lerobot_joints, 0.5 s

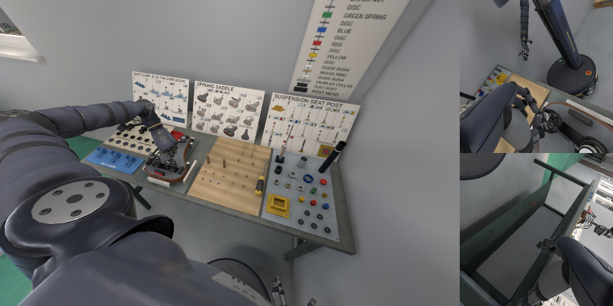R joints -50 12 -5 100 125 -31 135, 229 -164 702, 95 -2 -30, -5 98 -22, 96, tips 15 -12 123, 21 106 124, 4 106 125, -13 107 122, -28 104 102. L joints 68 88 -89 84 126 -85 -119, 343 498 921, 0 0 -100, 28 96 -1, 0, tips 17 -35 106, 20 -55 108, 6 -45 63, -11 -43 56, -22 -42 51. Torso joints 739. Head 32 49. Camera 117 41 1448, 56 35 -75, 52 -85 0
{"right_j1.pos": -50.0, "right_j2.pos": 12.0, "right_j3.pos": -5.1, "right_j4.pos": 99.6, "right_j5.pos": 125.3, "right_j6.pos": -31.1, "right_j7.pos": 134.6, "right_grip.pos": 100, "right_thumb_x.pos": 15.0, "right_thumb_y.pos": -12.1, "right_thumb_z.pos": 123.1, "right_index_x.pos": 21.1, "right_index_y.pos": 105.7, "right_index_z.pos": 124.2, "right_middle_x.pos": 4.0, "right_middle_y.pos": 106.3, "right_middle_z.pos": 125.3, "right_ring_x.pos": -12.5, "right_ring_y.pos": 106.7, "right_ring_z.pos": 121.6, "right_little_x.pos": -28.1, "right_little_y.pos": 104.4, "right_little_z.pos": 102.2, "left_j1.pos": 67.7, "left_j2.pos": 87.9, "left_j3.pos": -89.0, "left_j4.pos": 84.0, "left_j5.pos": 126.2, "left_j6.pos": -84.9, "left_j7.pos": -118.7, "left_grip.pos": 0, "left_thumb_x.pos": 17.1, "left_thumb_y.pos": -34.5, "left_thumb_z.pos": 106.2, "left_index_x.pos": 19.8, "left_index_y.pos": -55.0, "left_index_z.pos": 107.8, "left_middle_x.pos": 6.3, "left_middle_y.pos": -44.8, "left_middle_z.pos": 62.6, "left_ring_x.pos": -10.5, "left_ring_y.pos": -43.1, "left_ring_z.pos": 55.7, "left_little_x.pos": -22.1, "left_little_y.pos": -41.9, "left_little_z.pos": 50.8, "t1.pos": 739.1, "pan.pos": 31.6, "tilt.pos": 48.7}

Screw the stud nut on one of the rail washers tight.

{"right_j1.pos": -50.1, "right_j2.pos": 12.0, "right_j3.pos": -5.1, "right_j4.pos": 99.7, "right_j5.pos": 125.3, "right_j6.pos": -31.2, "right_j7.pos": 134.5, "right_grip.pos": 100, "right_thumb_x.pos": 14.9, "right_thumb_y.pos": -12.0, "right_thumb_z.pos": 123.1, "right_index_x.pos": 21.1, "right_index_y.pos": 105.6, "right_index_z.pos": 124.2, "right_middle_x.pos": 3.9, "right_middle_y.pos": 106.3, "right_middle_z.pos": 125.3, "right_ring_x.pos": -12.6, "right_ring_y.pos": 106.7, "right_ring_z.pos": 121.6, "right_little_x.pos": -28.2, "right_little_y.pos": 104.3, "right_little_z.pos": 102.2, "left_j1.pos": 65.4, "left_j2.pos": 94.4, "left_j3.pos": -89.2, "left_j4.pos": 88.9, "left_j5.pos": 131.7, "left_j6.pos": -71.0, "left_j7.pos": -104.5, "left_grip.pos": 4, "left_thumb_x.pos": 16.9, "left_thumb_y.pos": -31.5, "left_thumb_z.pos": 107.3, "left_index_x.pos": 19.6, "left_index_y.pos": -58.0, "left_index_z.pos": 107.9, "left_middle_x.pos": 6.3, "left_middle_y.pos": -44.9, "left_middle_z.pos": 62.6, "left_ring_x.pos": -10.8, "left_ring_y.pos": -43.4, "left_ring_z.pos": 55.6, "left_little_x.pos": -21.7, "left_little_y.pos": -41.9, "left_little_z.pos": 50.7, "t1.pos": 739.0, "pan.pos": 31.6, "tilt.pos": 48.7}
